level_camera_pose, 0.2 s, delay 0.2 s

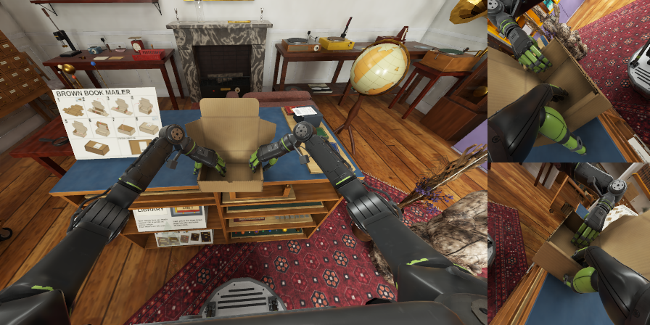R 78 515 438, -13 99 4, -99 -13 -3, 18, tips 16 48 122, 21 81 126, 5 82 125, -12 83 122, -27 89 109. L -145 532 435, -6 99 9, -100 -6 0, 96, tips 15 13 123, 21 -106 124, 4 -104 125, -13 -107 121, -28 -104 102. Base. Head -4 47. Camera 1392, 0 73 68, 100 0 0
R519629360487599504401487497018t500500500i500500500m500500500r500500500l500500500 L464633359494599509400494500096t500500500i500500500m500500500r500500500l500500500 B500500500 E500500

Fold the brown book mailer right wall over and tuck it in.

R519629359486599504401486496003t504534480i500486498m500496499r500502500l500498500 L464636358490599507401490500096t500498501i500501500m501489500
